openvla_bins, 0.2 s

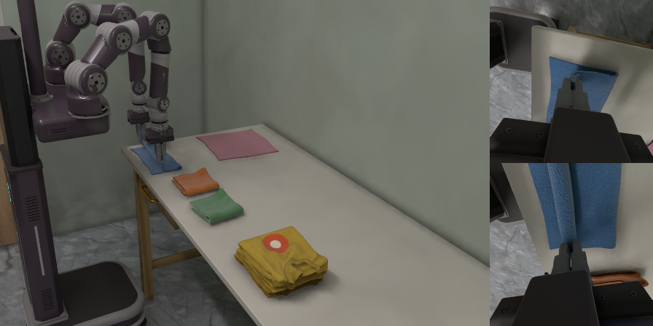R -320 -18 1949, -3 91 42, 87 -19 46, 7. L -430 -104 2128, -4 91 42, 88 -17 45, 5. Base. Camera 1648, 3 -91 -42

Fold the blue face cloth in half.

123 136 129 128 128 128 11 123 136 129 128 127 128 5 128 128 128
